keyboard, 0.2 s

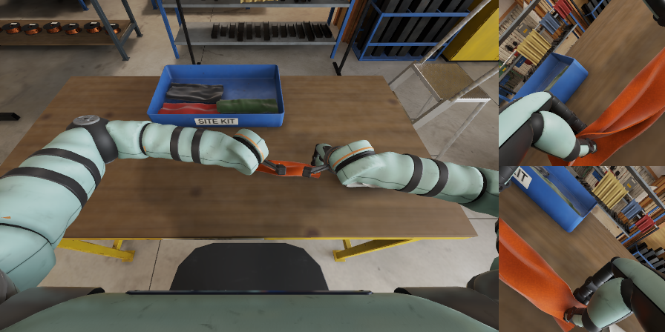R 192 482 292, -3 100 1, 11 -1 99, 4, tips 12 24 105, 18 39 104, 4 43 105. L 26 483 313, 4 100 0, -16 1 -99, 3, tips 10 -29 105, 14 -43 105, 4 -45 104. Base. Head 0 55. Camera 559, 0 86 52, 100 0 0

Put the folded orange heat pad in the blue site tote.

R> a8 r18 w20 i1 q1 x4 L> a8 r19 w18 i1 q1 x3
